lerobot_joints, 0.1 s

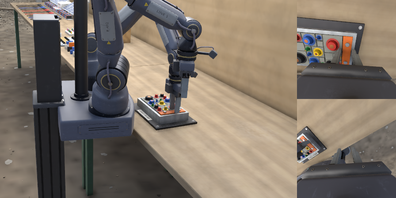R joints 18 -9 4 122 -21 63 13, 290 -323 1082, 0 0 -100, -30 -95 0, 33. L joints -30 53 13 104 -39 44 83, 359 -65 914, 0 0 -100, 17 -99 0, 34. Torso joints 576. Base. Camera -195 -1515 1534, 27 90 -35, 96 -27 5
{"right_j1.pos": 17.5, "right_j2.pos": -9.0, "right_j3.pos": 4.2, "right_j4.pos": 122.4, "right_j5.pos": -21.1, "right_j6.pos": 63.2, "right_j7.pos": 13.0, "right_grip.pos": 30, "left_j1.pos": -30.5, "left_j2.pos": 53.4, "left_j3.pos": 13.0, "left_j4.pos": 104.5, "left_j5.pos": -39.2, "left_j6.pos": 43.6, "left_j7.pos": 82.7, "left_grip.pos": 31, "t1.pos": 575.7, "forward.pos": 0.0, "left.pos": 0.0, "turn_left.pos": 0.0}

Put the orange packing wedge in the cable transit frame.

{"right_j1.pos": 17.5, "right_j2.pos": -9.0, "right_j3.pos": 4.2, "right_j4.pos": 122.4, "right_j5.pos": -21.1, "right_j6.pos": 63.3, "right_j7.pos": 13.0, "right_grip.pos": 30, "left_j1.pos": -30.5, "left_j2.pos": 53.0, "left_j3.pos": 13.2, "left_j4.pos": 104.5, "left_j5.pos": -39.0, "left_j6.pos": 44.1, "left_j7.pos": 82.5, "left_grip.pos": 31, "t1.pos": 575.7, "forward.pos": 0.0, "left.pos": 0.0, "turn_left.pos": 0.0}
